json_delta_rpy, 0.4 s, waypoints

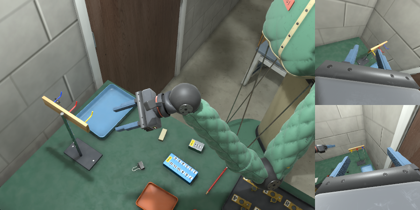R 641 -239 654, 88 38 -29, 43 -89 14, 110. L 817 232 466, 90 -15 -40, -6 -97 23, 52. Camera 827 730 1254, -14 -55 -83, -97 24 1

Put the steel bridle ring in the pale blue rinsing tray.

{"right": {"position": {"x": -1.7, "y": 3.0, "z": 0.7}, "rotation": {"roll": -0.1, "pitch": -0.1, "yaw": 0.0}}, "left": {"position": {"x": 19.2, "y": -34.6, "z": -8.2}, "rotation": {"roll": 0.8, "pitch": 3.8, "yaw": 3.7}}}
